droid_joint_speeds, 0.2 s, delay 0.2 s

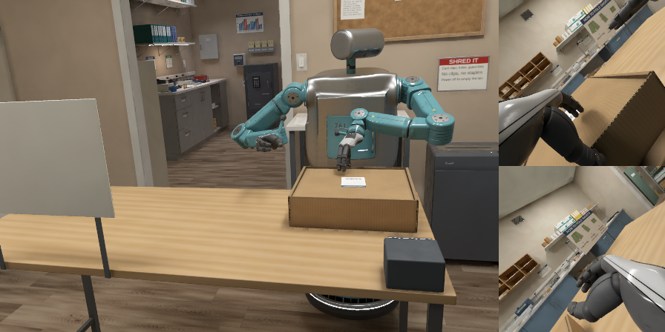R joints 1 55 -18 142 -34 -54 166, 493 -261 203, 83 56 0, 56 -83 0, 30, tips 15 24 124, 21 69 126, 4 69 125. L joints 79 18 -90 129 12 -100 88, 443 -18 104, 33 -8 -94, -92 22 -34, 82, tips 16 3 124, 21 -94 125, 4 -94 126. Torso joints 255. Base. Camera 1922 23 536, -93 -25 -27, -24 97 -7

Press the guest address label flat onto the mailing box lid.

[0.00, 0.00, 0.00, 0.00, 0.00, 0.00, 0.00, 0.69, 0.000, 0.000, 0.000, 0.000, 0.000, 0.000, 0.000, 0.000, 0.000, 0.01, 0.02, 0.04, -0.12, 0.03, 0.13, -0.06, 0.19, -0.001, -0.005, 0.000, 0.000, 0.000, 0.000, 0.000, 0.000, 0.000, 0.000, 0.000, 0.000, 0.00]
